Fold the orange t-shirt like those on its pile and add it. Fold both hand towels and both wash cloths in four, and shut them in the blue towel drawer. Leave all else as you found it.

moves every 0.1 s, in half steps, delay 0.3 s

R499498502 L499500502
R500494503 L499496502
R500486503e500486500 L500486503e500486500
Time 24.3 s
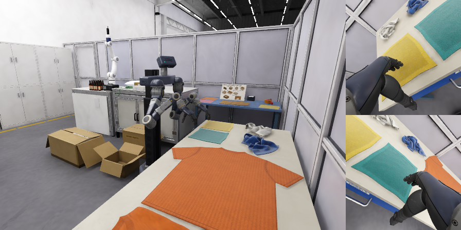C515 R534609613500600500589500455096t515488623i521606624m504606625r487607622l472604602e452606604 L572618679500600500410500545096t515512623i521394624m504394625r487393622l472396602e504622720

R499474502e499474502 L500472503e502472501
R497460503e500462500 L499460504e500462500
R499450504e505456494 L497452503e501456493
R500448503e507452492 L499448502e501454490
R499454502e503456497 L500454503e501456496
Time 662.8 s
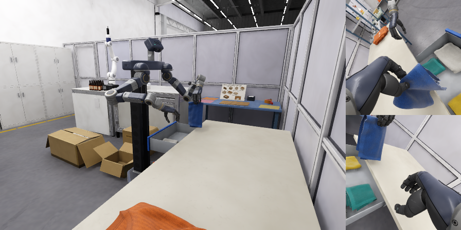C515 R500594576523596515595474519044t515517624i521577625m504576625r488577622l473579609e389552580 L548574649508600496546500589003t516465624i521446626m508447627r488453622l472451609e537572726

L470504556516498496500e513472556
L470504556516498496500e513466556
L469506554518498495500e515460555
L468508552517498494500e514454554
L466508551519500493500e515450551
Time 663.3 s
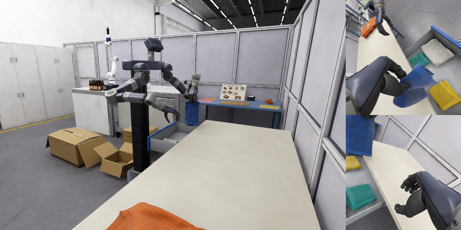C515 R500594576523596515595474519044t515517624i521577625m504576625r488577622l473579609e389552580 L541576664513599511543484589003t516465624i521447625m508448627r488453622l472451609e540566741

L462510553520500492500e517444545
L460514554520498492500t504461480e511450539
L459518552520498492500e510450533
L460520550522500491500e514452522
L462522549522500491500e509468509
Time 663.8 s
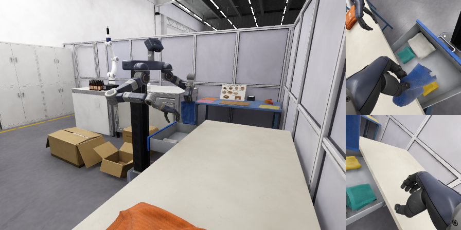C515 R500594576523596515595474519044t515517624i521577625m504576625r488577622l473579609e389552580 L532579679520594529540466585003t516466625i521448625m508448626r488453622l472451609e543553754

L464524543520498492500e510476502
L466528540520498492500e516462496
L469532536520500490500e518470486
L473538532520500490500e515490477
L475548526518498491500
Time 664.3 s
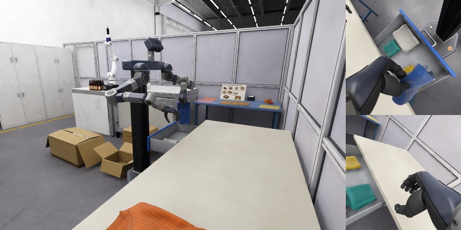C515 R500594576523596515595474519044t515517624i521577625m504576625r488577622l473579609e389552580 L522585692527584547536446576002t516466625i521448625m508449626r488453622l472451609e546543757

L478558523517498489500
L484562522515500490500
L493560522513500491500
L501558524512500492500
L507556526509500495500
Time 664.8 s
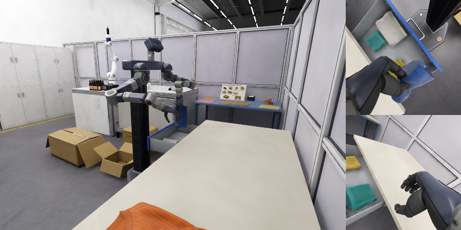C515 R500594576523596515595474519044t515517624i521577625m504576625r488577622l473579609e389552580 L517599700534572560529431566002t516466625i521449625m507449626r488453622l472451609e549544751

L512554528507500496500
L513550529505498497500e485510523
L507530519504500498500e489510517
L502510508
hold
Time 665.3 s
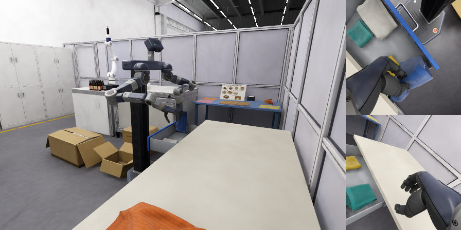C515 R500594576523596515595474519044t515517624i521577625m504576625r488577622l473579609e389552580 L519614707537565567525424560002t516467625i521449625m507449626r488453622l472451609e547547753

L498498501
hold
hold
hold
hold
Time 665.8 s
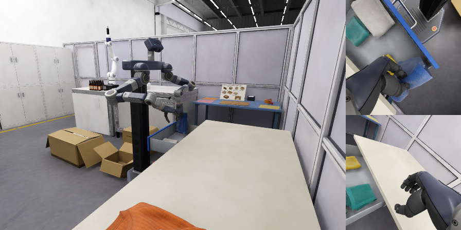C515 R500594576523596515595474519044t515517624i521577625m504576625r488577622l473579609e389552580 L520615708538564567526424559002t516467625i521449625m507449626r488453622l472451609e546548753

hold
hold
hold
hold
hold
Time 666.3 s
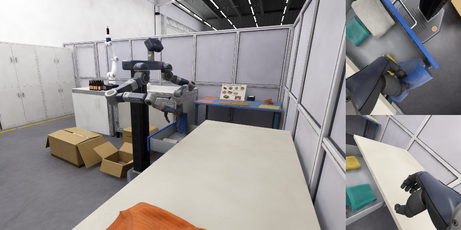C515 R500594576523596515595474519044t515517624i521577625m504576625r488577622l473579609e389552580 L520615708538564567526424559002t516467625i521449625m507449626r488453622l472451609e546548753

hold
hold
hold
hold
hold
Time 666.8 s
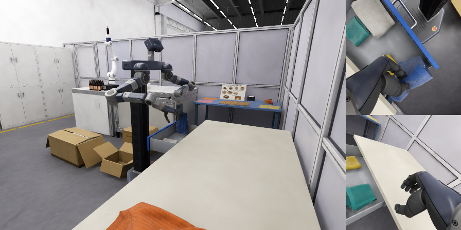C515 R500594576523596515595474519044t515517624i521577625m504576625r488577622l473579609e389552580 L520615708538564567526424559002t516467625i521449625m507449626r488453622l472451609e546548753

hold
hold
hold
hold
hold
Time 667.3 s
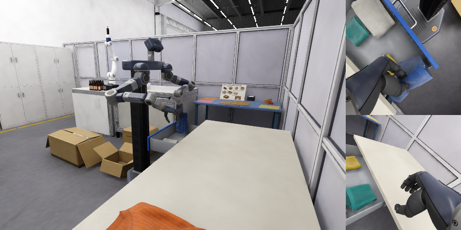C515 R500594576523596515595474519044t515517624i521577625m504576625r488577622l473579609e389552580 L520615708538564567526424559002t516467625i521449625m507449626r488453622l472451609e546548753

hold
L493518490504498498500
L487536480505498497500
L484540472505500497500
L483536471503500496500
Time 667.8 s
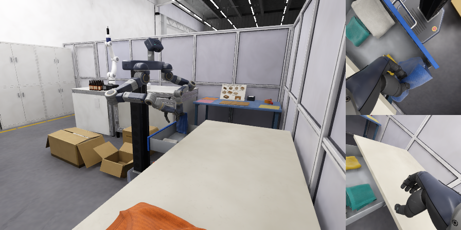C515 R500594576523596515595474519044t515517624i521577625m504576625r488577622l473579609e389552580 L519617707537563568525423559002t516467625i521449625m507449626r488453622l472451609e547549752

L480534470503500496500
L480534470
L482534469501500497500
L483532466501500497500
L481532467501500497500
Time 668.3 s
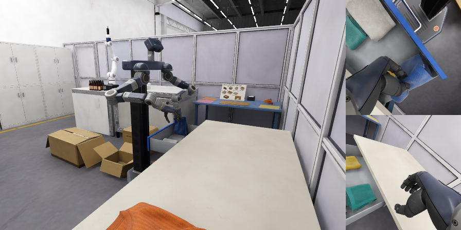C515 R500594576523596515595474519044t515517624i521577625m504576625r488577622l473579609e389552580 L515627699539560570523420556002t515467625i521449624m507449626r488453622l472451609e545560738

L481532467
L481532467499500498500
L482532469
L482532469499500498500
L482532469
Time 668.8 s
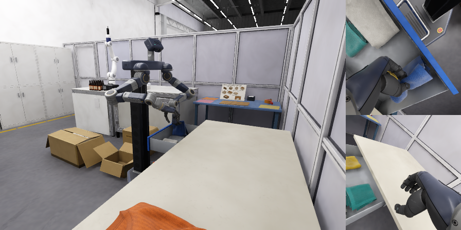C515 R500594575523596515595474519044t515517624i521577625m504576625r488577622l473579609e389552580 L510636689540558571521419555002t515467625i521449624m507449626r488453622l472451609e541568727

L484532468
L483530466497502499500
L481528467495502498500
L481528467495500498500
L480526465494500501500
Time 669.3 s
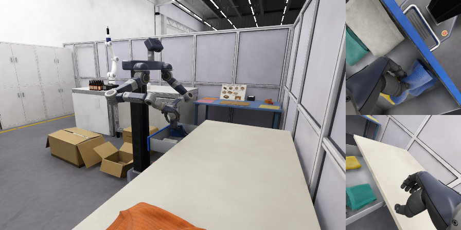C515 R500594575523596515595474519044t515517624i521577625m504576625r488577622l473579609e389552580 L506644681540558571520419555002t515467625i521449624m507449626r488453622l472451609e536573720

L479524464492500502500
L482524464492500502500
L483522466494502501500
L487512480496502500500
hold
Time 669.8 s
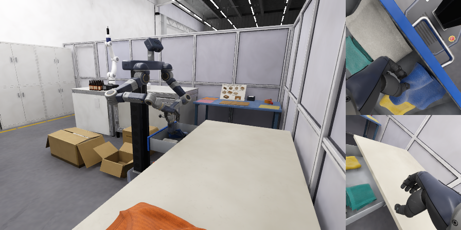C515 R500594575523596515595474519044t515517624i521577625m504576625r488577622l473579609e389552580 L500652669540562567521422560002t515467625i521449624m507449626r488453622l472451609e529578710

hold
hold
hold
hold
L501500502
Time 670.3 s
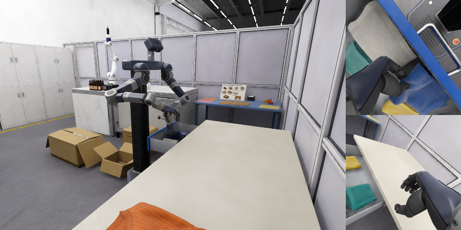C515 R500594576523596515595474519044t515517624i521577625m504576625r488577622l473579609e389552580 L499654667541564566522424561002t515467625i521449624m507449626r488453622l472451609e528579708

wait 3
L496498493
L492496484
L488496481
L488496481
L488496481
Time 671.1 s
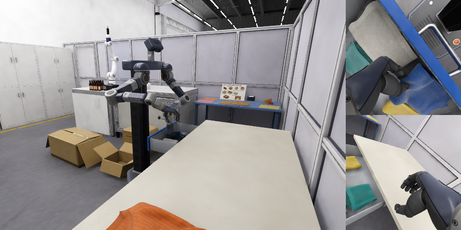C515 R500594576523596515595474519044t515517624i521577625m504576625r488577622l473579609e389552580 L498654665541564565522424561002t515467625i521449624m507449626r488453622l472451609e527579707

L491496482
L495498489498500501500
hold
hold
hold
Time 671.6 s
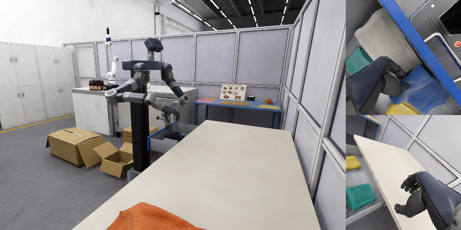C515 R500594575523596515595474519044t515517624i521577625m504576625r488577622l473579609e389552580 L496653659541564565522424561002t515467625i521449624m507449626r488453622l472451609e525579702

hold
L501502511e505496502
L505504518
L508506520
L509508522
L509506522
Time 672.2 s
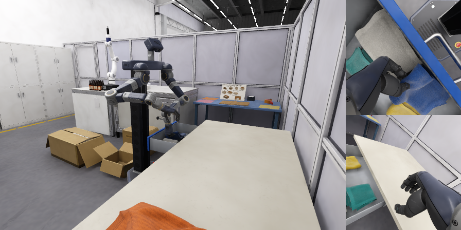C515 R500594575523596515595474519044t515517624i521577625m504576625r488577622l473579609e389552580 L496654661541564565522424561002t515467625i521449624m507449626r488453622l472451609e526578703

L508506520
L508506520
L506506521
L506506521
L507506519
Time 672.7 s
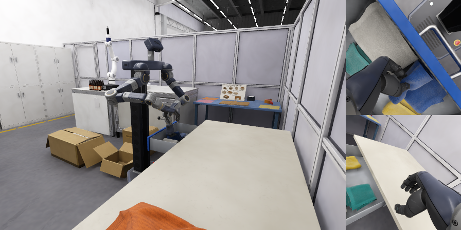C515 R500594576523596515595474519044t515517624i521577625m504576625r488577622l473579609e389552580 L499656666540564565522424561002t515467625i521449624m507449626r488453622l472451609e528579709

L505504513
hold
hold
hold
L499476503502500499500
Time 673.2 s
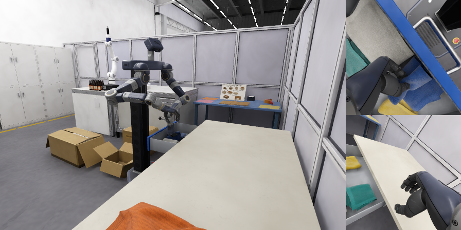C515 R500594576523596515595474519044t515517624i521577625m504576625r488577622l473579609e389552580 L500657670540564565522424561002t515467625i521449624m507449626r488453622l472451609e529579712

L500454504504498500500
L503446505506498499500
L504448507
L503450510504500500500
L505450513e520486503
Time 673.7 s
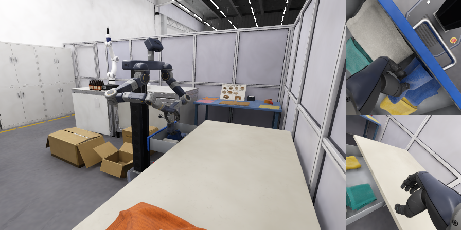C515 R500594575523596515595474519044t515517624i521577625m504576625r488577622l473579609e389552580 L501649671540562567521422559002t515467625i521449624m507449626r488453622l472451609e530578712

L507452519
L510452524
L512454528501500502500
L515456528
L516456530503500501500
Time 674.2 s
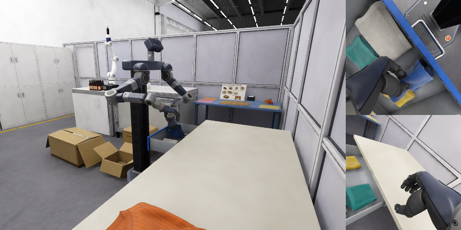C515 R500594575523596515595474519044t515517624i521577625m504576625r488577622l473579609e389552580 L502636674540562568522422558002t515467625i521449624m507449626r488453622l472451609e535574715

L514456531
L514456531501500502500
L515456533e520476530
L516454535499500503500e533456526
L516456536e536452526
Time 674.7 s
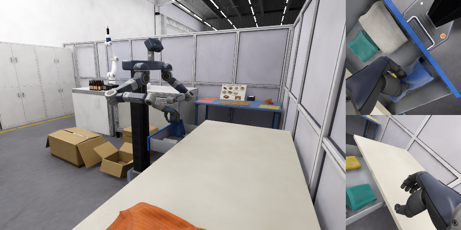C515 R500594575523596515595474519044t515517624i521577625m504576625r488577622l473579609e389552580 L506624682539562568523422558002t515467625i521449624m507449626r488453622l472451609e540570723

L517468538499500503500e522464538
L518478540499500503500
L521488541
L522496543
L523500544
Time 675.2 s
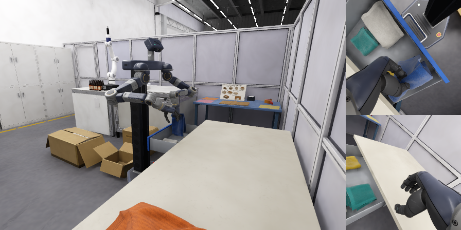C515 R500594575523596515595474519044t515517624i521577625m504576625r488577622l473579609e389552580 L511614692538564567525423559002t516467625i521449624m507449626r488453622l472451609e546560733

L525502548
L526504550
L525506548
L514504531
hold
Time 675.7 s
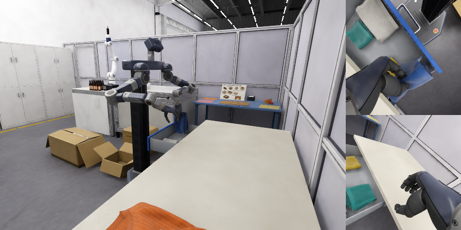C515 R500594576523596515595474519044t515517624i521577625m504576625r488577622l473579609e389552580 L518614704537564567525423559002t516467625i521449624m507449626r488453622l472451609e546552750

hold
hold
hold
hold
hold
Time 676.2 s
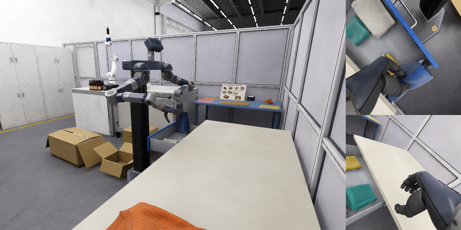C515 R500594576523596515595474519044t515517624i521577625m504576625r488577622l473579609e389552580 L520615708537564567525423559002t516467625i521449624m507449626r488453622l472451609e545549754

hold
hold
hold
hold
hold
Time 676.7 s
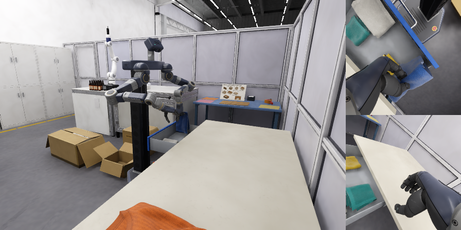C515 R500594576523596515595474519044t515517624i521577625m504576625r488577622l473579609e389552580 L520615708537564567525423559002t516467625i521449624m507449626r488453622l472451609e545549754

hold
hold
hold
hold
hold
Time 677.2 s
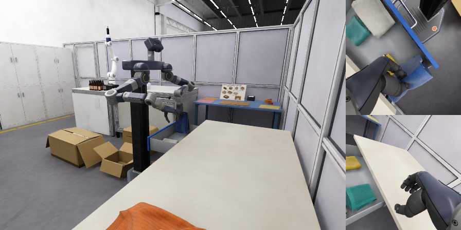C515 R500594576523596515595474519044t515517624i521577625m504576625r488577622l473579609e389552580 L520615708537564567525423559002t516467625i521449624m507449626r488453622l472451609e545549754

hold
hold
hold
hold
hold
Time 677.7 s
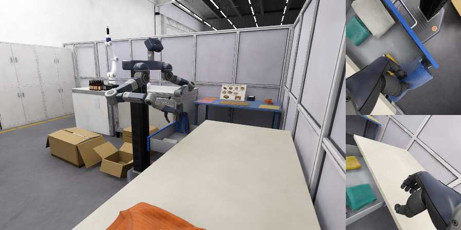C515 R500594576523596515595474519044t515517624i521577625m504576625r488577622l473579609e389552580 L520615708537564567525423559002t516467625i521449624m507449626r488453622l472451609e545549754

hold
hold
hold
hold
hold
